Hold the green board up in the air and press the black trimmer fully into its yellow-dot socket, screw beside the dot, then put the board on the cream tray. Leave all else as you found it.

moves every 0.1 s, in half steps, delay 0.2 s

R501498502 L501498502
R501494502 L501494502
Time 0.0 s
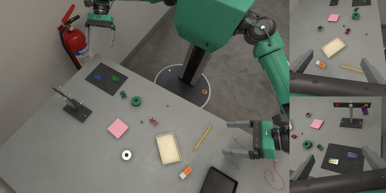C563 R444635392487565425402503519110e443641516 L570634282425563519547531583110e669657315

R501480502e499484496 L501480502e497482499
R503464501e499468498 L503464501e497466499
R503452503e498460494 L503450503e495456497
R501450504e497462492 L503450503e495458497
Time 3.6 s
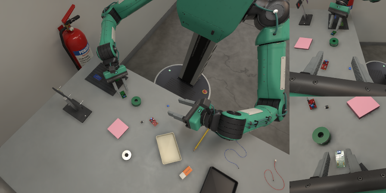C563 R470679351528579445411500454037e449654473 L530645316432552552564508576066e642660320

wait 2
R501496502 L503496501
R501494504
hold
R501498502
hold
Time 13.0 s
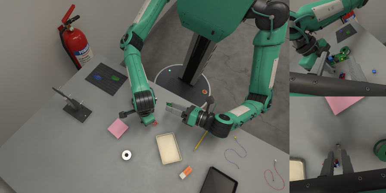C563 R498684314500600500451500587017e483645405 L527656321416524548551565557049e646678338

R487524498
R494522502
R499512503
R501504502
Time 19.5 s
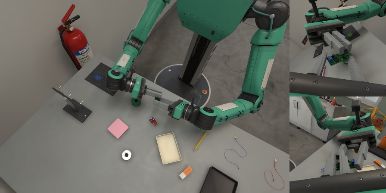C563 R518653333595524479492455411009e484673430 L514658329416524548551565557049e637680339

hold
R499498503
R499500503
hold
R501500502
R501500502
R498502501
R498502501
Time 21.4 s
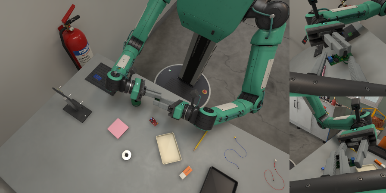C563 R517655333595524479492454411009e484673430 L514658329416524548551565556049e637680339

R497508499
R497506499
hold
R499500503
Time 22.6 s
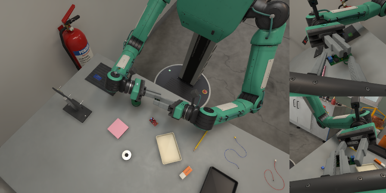C563 R517655333595524479492455411009e484673430 L514658329415523548550566557049e637681340

hold
hold
R497496505
R480486511
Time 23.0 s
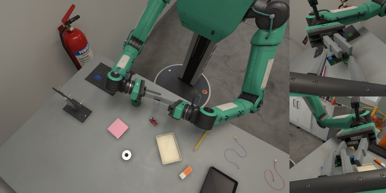C563 R517655332595524479492455411016e484673430 L514658329415523548550566557049e637681340

R458474520 L502498499499500498500
R441462533 L504500482502498493500
R438460542 L507500459503492484500
R457468540 L514504434508482468500
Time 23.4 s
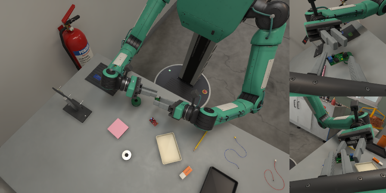C563 R511652335595524479492455411016e481672431 L514658328416524548551565557049e637680339

R480480534 L520510417511472452500
R494490521 L523514406514466447500
L523518406512462447500
L523524406511458450500
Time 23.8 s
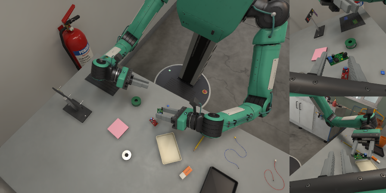C563 R503646343595524478491455411016e475670436 L517660313418544537556546569049e639672331

R501500502 L524530408509456451500
L524542414507452453500
L521554425505452458500
L516558446503456465500
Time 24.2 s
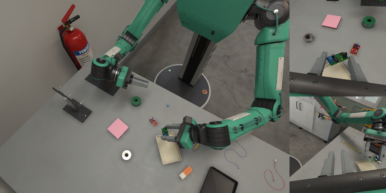C563 R503646343595524478491455411016e475670437 L522666292431570518543519588049e638661321

L510554467502464474500
L506540487499480485500
L504526499
L501512502
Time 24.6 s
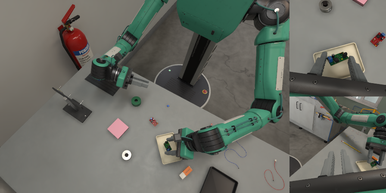C563 R503646343595524479491455411016e475670437 L525678281446584502519509598049e635657318

L499502503500500500500
hold
hold
L503510508
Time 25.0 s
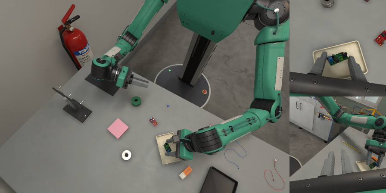C563 R503646343595524479492455411016e475670437 L525681281447585501518510598049e635658319

L503522509
L501524508
L499516504499500496500
L503512503499500479500
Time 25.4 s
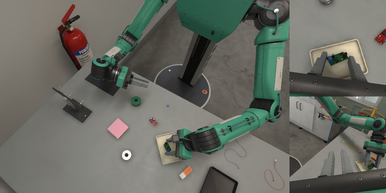C563 R503646343595524479491455411016e475670437 L526684282447585501518510598049e636660320

L507512502499500460500
L509512501498500450500
L507510502497500448500
L507508502497500453500
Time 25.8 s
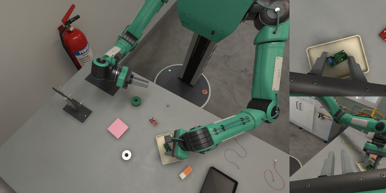C563 R503646343595524479492455411016e475670437 L527688282464593501520506598049e631657318

L507506502497500461500
L506506500499500473500
L504506501499500485500
L504504501500500494500
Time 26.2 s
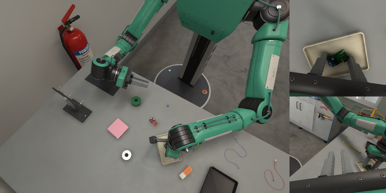C563 R503646343595524479491455411016e475670437 L528689282495600500521501598049e617650315

hold
hold
L501504502500500500510
R501498502
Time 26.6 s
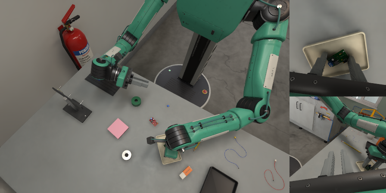C563 R503646343595524479491455411016e475670437 L528689282500600500521500598049e614648315

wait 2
L501502502
L501494504
L503482503
L504464505497500503500
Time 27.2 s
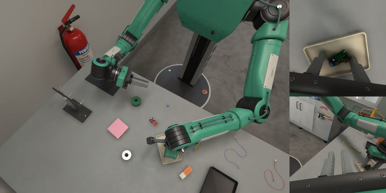C563 R503646343595524479491455411016e475670437 L528689282500600500521500598059e614648315

L504450507492500507500
L508440510479500518500
L513434514467500528500e567504492
L520438523465500533500e579508496
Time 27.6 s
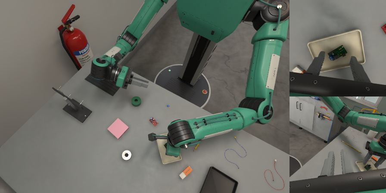C563 R503646343595524479491455411016e475670437 L529681282496600495521505598059e616647314

Re506500492 L524444526465500533500e577510502
L521460525472500524500
L515474518482500517500
L506488511492500509500
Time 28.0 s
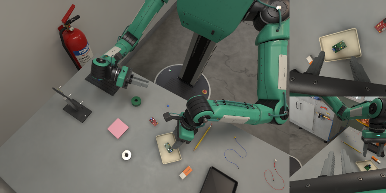C563 R503646343595524479491455411016e475671436 L533669287474592470516535592059e632649313

hold
hold
hold
hold
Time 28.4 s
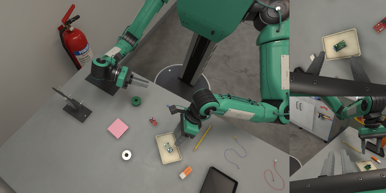C563 R503646343595524479491455411016e476671436 L534667289469588465514541590059e638650314

hold
hold
hold
hold
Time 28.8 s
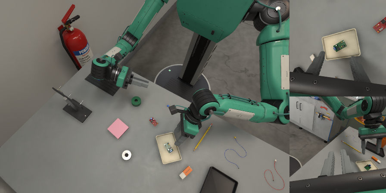C563 R503646343595524479492455411016e476671436 L534667289469588465514541590059e638650314

hold
hold
hold
hold
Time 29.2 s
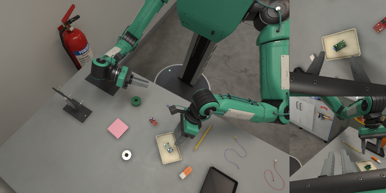C563 R503646343595524479492455411016e476671436 L534667289469588465514541590059e638650314

done
